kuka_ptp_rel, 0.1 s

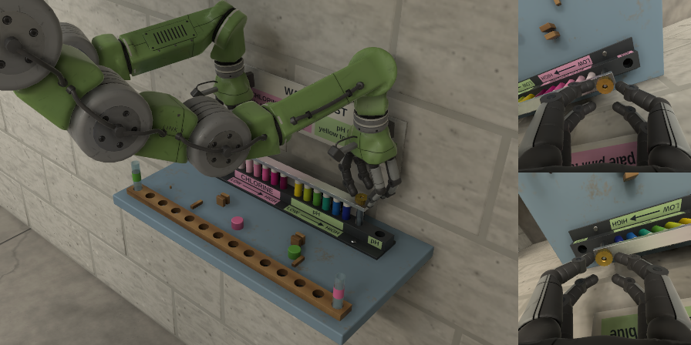R joints 17 38 13 52 140 119 47, 648 -365 96, 10 -2 -99, 24 97 0, 27, tips 18 -21 147, 18 22 147, -18 19 146, -18 -18 146. L joints -22 42 15 42 143 112 53, 647 -27 96, 10 -4 -99, 37 93 0, 29, tips 18 22 146, 18 -22 147, -18 -21 146, -18 21 146. Torso joints 792. Base. Camera -230 -861 770, 63 56 -54, 66 -75 1

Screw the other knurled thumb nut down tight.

R: PTP_REL {A1 0.16, A2 -0.07, A3 0.88, A4 -1.14, A5 0.94, A6 0.43, A7 -12.29}
R: GRIP(27.3)
L: PTP_REL {A1 -0.23, A2 0.34, A3 -0.86, A4 0.54, A5 -1.72, A6 0.52, A7 11.03}
